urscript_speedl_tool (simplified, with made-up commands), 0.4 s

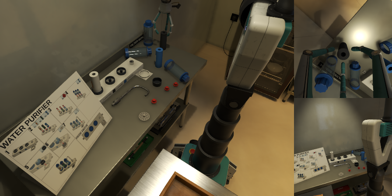R 114 755 1274, 0 100 0, -39 0 -92, 66, tips 0 -39 200, 34 20 199, -34 20 200. Base. Camera 884, 0 74 67, 100 0 0

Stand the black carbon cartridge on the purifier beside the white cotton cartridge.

speedl(in_tool([0.000, -0.002, 0.037, 0.00, 0.00, 0.00]), a=5)
rq_move(159)
set_thumb([0.000, 0.000, 0.000])
set_index([0.000, 0.000, 0.000])
set_middle([0.000, 0.000, 0.000])
set_base([0.000, 0.000, 0.000])
